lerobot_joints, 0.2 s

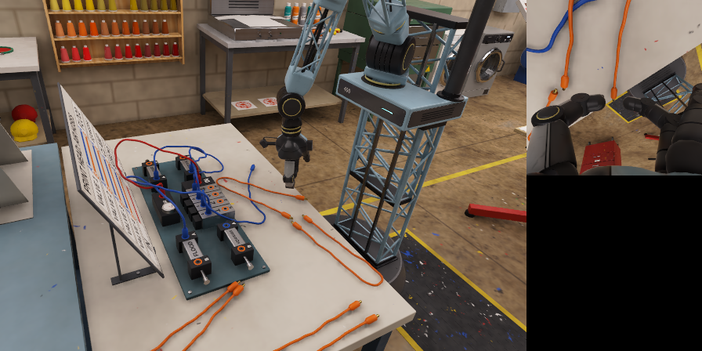R joints -23 41 -13 129 41 22 106, 511 112 74, -13 8 -99, -69 -72 4, 26, tips 0 -26 158, 30 125 157, 0 24 160, -30 125 157. Torso joints 640. Base. Camera 1157 931 746, -46 -71 -54, -87 49 8
{"j1.pos": -22.6, "j2.pos": 40.7, "j3.pos": -13.4, "j4.pos": 129.2, "j5.pos": 41.5, "j6.pos": 22.0, "j7.pos": 105.6, "grip.pos": 17, "thumb_x.pos": 0.0, "thumb_y.pos": -26.0, "thumb_z.pos": 157.9, "index_x.pos": 30.3, "index_y.pos": 124.9, "index_z.pos": 156.8, "middle_x.pos": 0.0, "middle_y.pos": 23.8, "middle_z.pos": 159.9, "ring_x.pos": -30.3, "ring_y.pos": 124.6, "ring_z.pos": 156.8, "t1.pos": 639.9, "forward.pos": 0.0, "left.pos": 0.0, "turn_left.pos": 0.0}

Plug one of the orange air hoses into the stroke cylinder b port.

{"j1.pos": -20.6, "j2.pos": 43.9, "j3.pos": -10.7, "j4.pos": 128.2, "j5.pos": 42.2, "j6.pos": 19.9, "j7.pos": 105.4, "grip.pos": 18, "thumb_x.pos": 0.0, "thumb_y.pos": -26.3, "thumb_z.pos": 157.8, "index_x.pos": 30.3, "index_y.pos": 125.2, "index_z.pos": 156.6, "middle_x.pos": 0.0, "middle_y.pos": 24.5, "middle_z.pos": 159.9, "ring_x.pos": -30.3, "ring_y.pos": 124.7, "ring_z.pos": 156.7, "t1.pos": 640.3, "forward.pos": 0.0, "left.pos": 0.0, "turn_left.pos": 0.0}
